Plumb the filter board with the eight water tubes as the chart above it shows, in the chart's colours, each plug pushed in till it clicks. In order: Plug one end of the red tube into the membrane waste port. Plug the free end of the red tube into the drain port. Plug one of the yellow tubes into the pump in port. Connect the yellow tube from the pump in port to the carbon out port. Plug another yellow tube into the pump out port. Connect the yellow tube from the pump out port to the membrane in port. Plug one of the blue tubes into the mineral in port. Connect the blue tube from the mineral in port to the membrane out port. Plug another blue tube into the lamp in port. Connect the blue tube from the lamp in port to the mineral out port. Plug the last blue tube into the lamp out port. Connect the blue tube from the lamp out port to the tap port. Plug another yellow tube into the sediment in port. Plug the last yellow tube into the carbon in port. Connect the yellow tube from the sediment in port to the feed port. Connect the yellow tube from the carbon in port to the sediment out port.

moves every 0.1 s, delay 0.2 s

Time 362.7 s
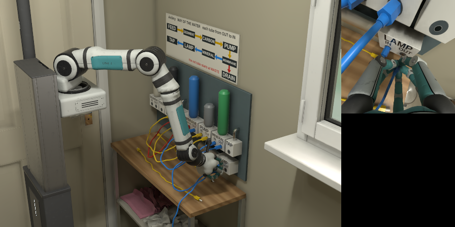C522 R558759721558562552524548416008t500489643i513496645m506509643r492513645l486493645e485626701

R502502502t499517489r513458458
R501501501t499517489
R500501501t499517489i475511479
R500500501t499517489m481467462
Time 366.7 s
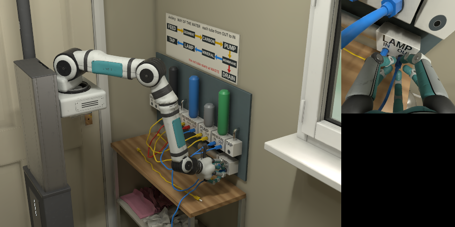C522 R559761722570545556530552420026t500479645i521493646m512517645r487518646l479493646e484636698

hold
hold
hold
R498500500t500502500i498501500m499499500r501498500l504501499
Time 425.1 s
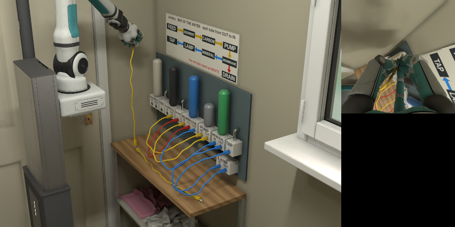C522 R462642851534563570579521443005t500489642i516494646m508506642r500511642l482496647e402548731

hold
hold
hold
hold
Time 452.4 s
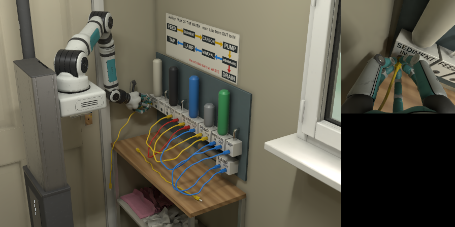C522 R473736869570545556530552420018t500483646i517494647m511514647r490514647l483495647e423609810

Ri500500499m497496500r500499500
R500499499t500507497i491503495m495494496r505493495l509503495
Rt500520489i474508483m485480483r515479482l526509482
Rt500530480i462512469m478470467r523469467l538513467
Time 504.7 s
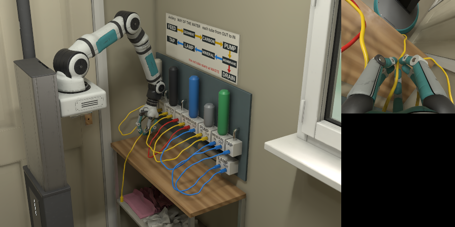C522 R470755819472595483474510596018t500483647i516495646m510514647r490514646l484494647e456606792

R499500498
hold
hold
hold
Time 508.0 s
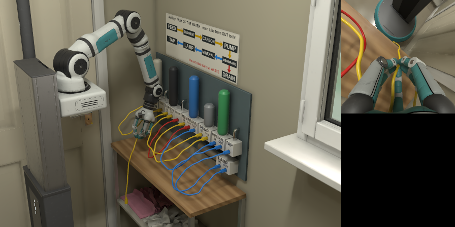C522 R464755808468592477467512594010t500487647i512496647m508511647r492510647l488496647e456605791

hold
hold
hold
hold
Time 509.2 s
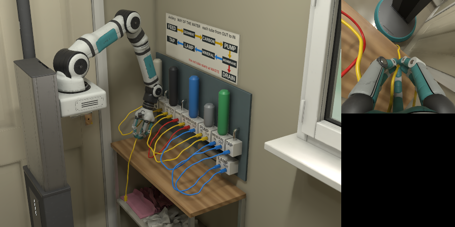C522 R464755808468592477467512594010t500487647i512496647m507510647r492510647l488496647e456605791

R492500485498498503500l500500499
R491500478497495504500r501500499
R491500473496492505500
R492500469495488505500r501499499
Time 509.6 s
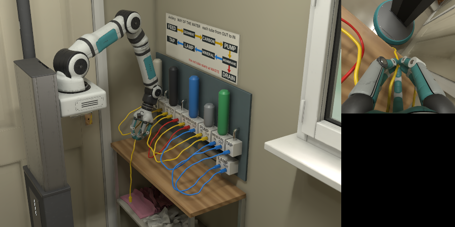C522 R461755803465590473464513592010t500487647i512496647m507510647r492510647l488496647e457605790

R493500467496484504500
R495500465496483503500
R496501463496483502500l501500500
R496502460496486502500
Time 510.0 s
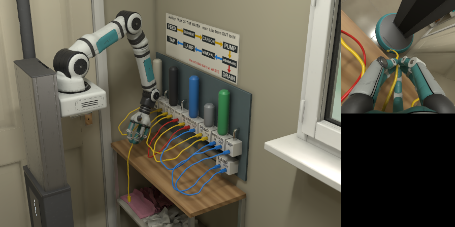C522 R458756792465586463448515584010t500487647i512496647m507510647r492511647l487496646e457605790

R495504457497490502500
R492506454497493501500l502500500
R491507454498494501500
R489508456499495500500
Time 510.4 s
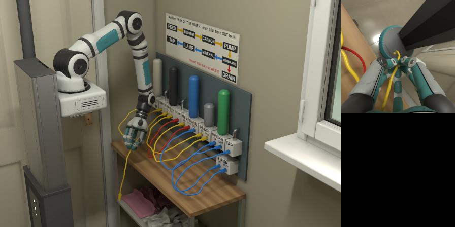C522 R456757775470582452432517571010t500487647i512496647m507510647r492510646l487496647e459606788

R488509457499497500500
R487509458499498500500l502500499
R487510458500498499500
R487510459503498498500
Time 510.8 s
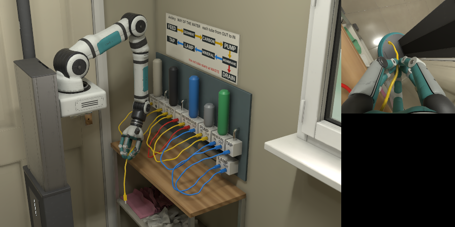C522 R452760756473581448427518566009t500487647i512496647m507510647r492510646l488496647e464608784

R486510462505498497500r501500500
R487508468506499497500
R488507473506500497500l501500499
R490506476505500497500
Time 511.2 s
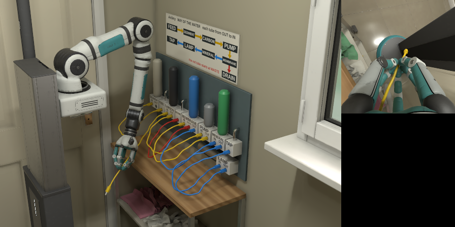C522 R446765739476583450426517565009t500487647i512496647m507510647r492510646l488496647e471612777

R491506478504499498500
R492505480504499498500l501500500
R493505483504500498500r501499500l500501500
R494504486503500498500l501500500
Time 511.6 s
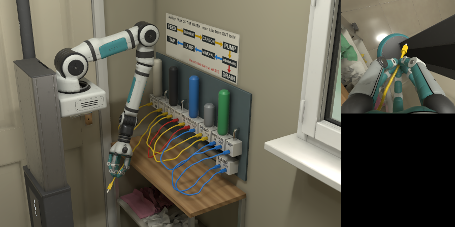C522 R441768729479588457426515566010t500487647i512496647m507510647r492511647l488496646e478615768

R494504488502500498500l501500500
R495503490502500499500r501499499
R497501493
R499500496l501500499
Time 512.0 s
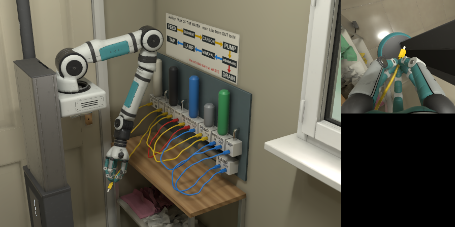C522 R438770723481590461426513566010t500487647i512496647m507510647r492511647l487496647e483618758

R499500498500499499500r501499499
hold
hold
Rl502500499
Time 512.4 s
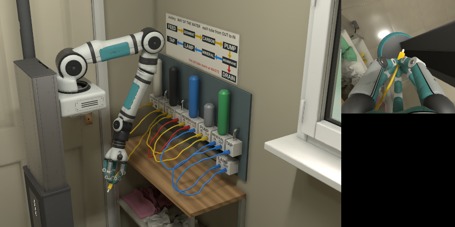C522 R438771722482591462426513566009t500487647i512496646m507510647r492510647l487496647e483619757

Rr501499499
hold
R499500498t500498500i503499500m502502500r499501499l499499499
Rr499502500
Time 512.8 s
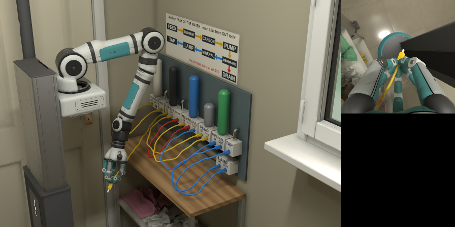C522 R438771722482591462426513566009t500487647i512496646m507510647r492510646l488496647e483619758

R498501496t500498500i504498501l498499500
R497501495i505498502l499499500
R497501493
R497502493
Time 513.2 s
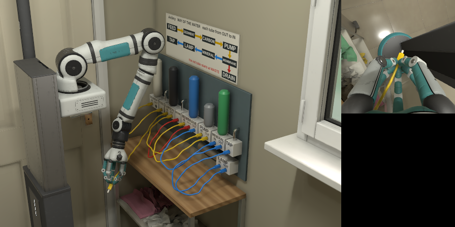C522 R438771721482591462426513566013t500485647i512496645m509512647r492512646l486495646e483619757

R497502493i500500501
R497501495i499501500l501501500
R498500496i498501499r500499500
hold
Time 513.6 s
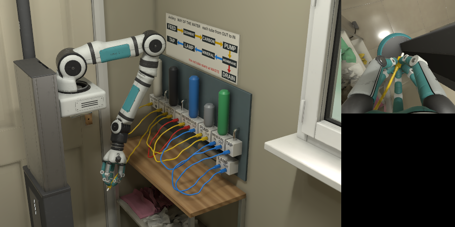C522 R437772719482591462426513566015t500485647i516495648m509512647r491513647l485494646e485621754

hold
Rr501498499l502501499
hold
Ri499500500
Rl503501499
Rr501497499
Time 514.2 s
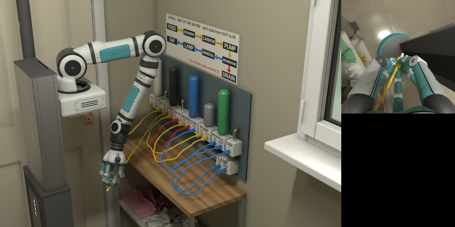C522 R436772718482591462426513566015t500485647i515495647m509512647r490513647l484495647e485621753

Rt500503500m498498500r501498499l502501499
Rt500506500m497496500l501500500
R500500500m497496500r501499500
R501499502t500502499m499498499r501498499l502501499
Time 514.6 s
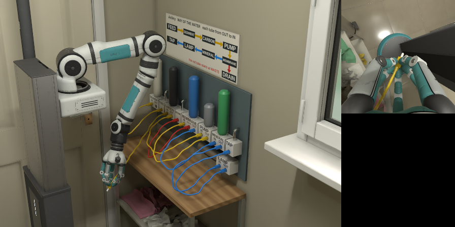C522 R436772718482591462426513566014t500486647i515495647m509512647r490513647l485495647e485621753

R502498505500501500500t500514491i482506489m489484487r513483487l520507487
R503496509500503499500t500522483i471510477m482474475r520472475l531511476
R505494514499507497500t500524483i471510476m480473474r519472475l532511475
R506492520499512495500i473509478l530510477
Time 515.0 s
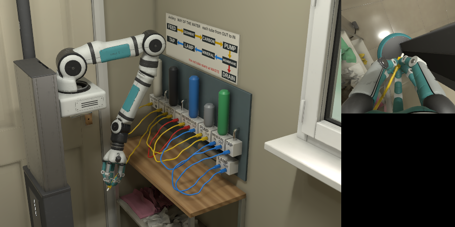C522 R437771720482591462427514567009t500489647i511497645m507509646r493512646l487495646e484620756

R507490524499517494500m481475475l529510477
R507489526500521493500
R507489527501524492500t500525481i470510474m479472470r519471472l532511472
R506489525502524493500t500528479i467511470m477469466r521468468l535512468
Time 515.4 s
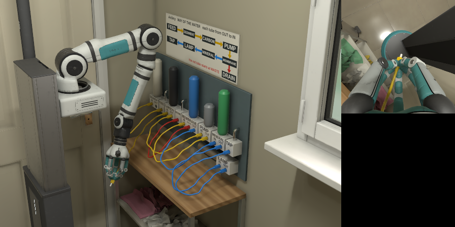C522 R440768728482591463440519577007t500490646i510497644m507509646r494512646l488496645e480615763

R505489523502522493500t500530476i464512465m475467461r523466463l538513463
R504490521502521494500
R504491519503520495500r522466463
R504491518503520495500t500525481i470510474m479472470r519470472l532511472
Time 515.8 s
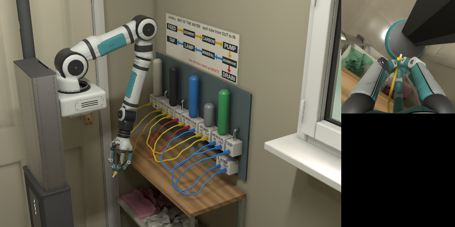C522 R443764739481594471472523593007t500490646i509497644m507509646r494512646l489496645e475606768

R503491518503520496500t500522485i474508479m481475476r516474477l528510478
R503491519503519496500
R504492518503519496500m481475475l528510477
R503492518504520497500
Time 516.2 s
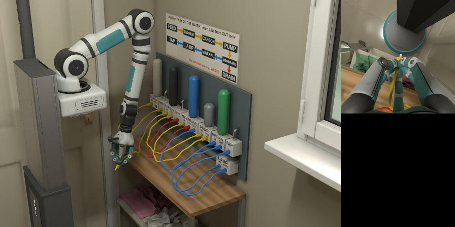C522 R445760748481596480502521598007t500490646i509497644m507509646r494512646l489496645e471600769

R503491519504520497500t500524483i472509477m480473473r517472475l530511475
R503491518504520498500t500526480i469510472m478471468r519469470l533512471
R503491518503520498500t500529477i466511467m476468463r521467465l536513466
R503491518503520499500t500530475i465511465m475467461r522466463l537513463
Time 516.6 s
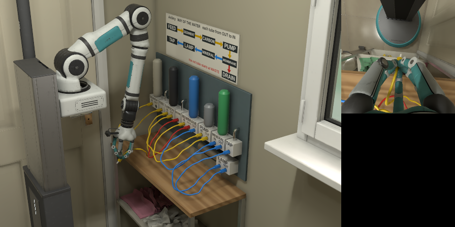C522 R446757757481598490532516594007t500490646i509497644m507509646r494512646l489496645e468594769

R503491519504519500500
R503491519504519500500l537513464
R504491519504520500500t500527478i467511469m477470465r520468467l535512468
R504490520504521500500t500523483i472509477m480474473r517472475l530511475
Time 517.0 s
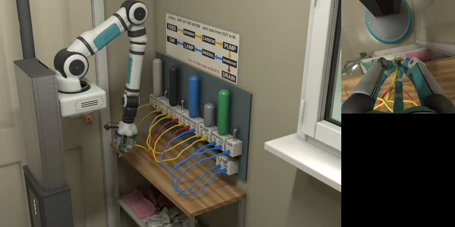C522 R448753766482598500558510581007t500490646i509497644m507509646r494512645l489496645e465590769

R503490521505522501500t500526480i469510472m478471468r519469470l533512471
R503489523505523501500t500528477i466511467m476468463r521467465l536513466
R504489525506525501500t500530476i465511465m475467461r522466463l537513464
R505488528507527501500
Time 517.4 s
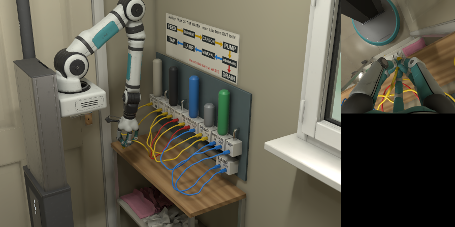C522 R450749776484598511580507559007t500490646i509497644m507509646r494512646l489496645e462586770

R505487531508529500500
R504485535509530500500
R505484538511531500500
R505485540512531500500
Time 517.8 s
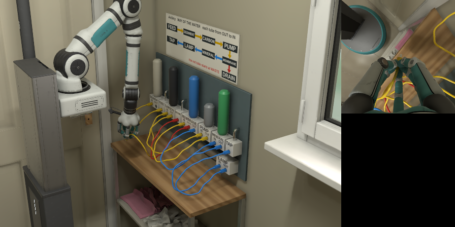C522 R452744790492596528598503518007t500490646i509497644m507509646r494512645l489496645e455581773

R506485542512532500500
R506485544514531499500
R506485546515530498500
R506487547516530498500
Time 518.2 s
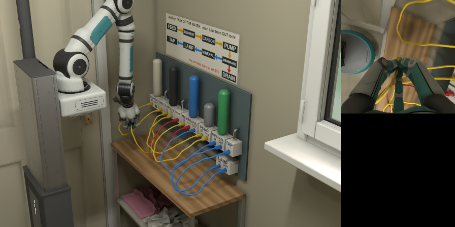C522 R455738807506591542597504477007t500490646i509497644m507509646r494512645l489496645e449579778

R506489548517530498500
R507492548518529497500
R509494548519529496500
R511499545519528496500
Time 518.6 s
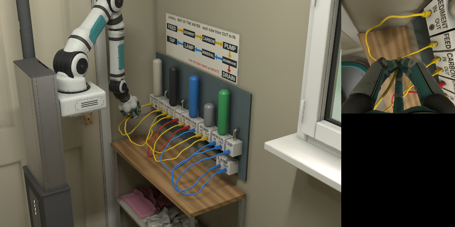C522 R459732828530579553578512439007t500490646i509497644m507509646r494512645l489496645e437581788

R513503541519527496500
R513505530516522497500
R511505520512517497500
R509504510508511498500
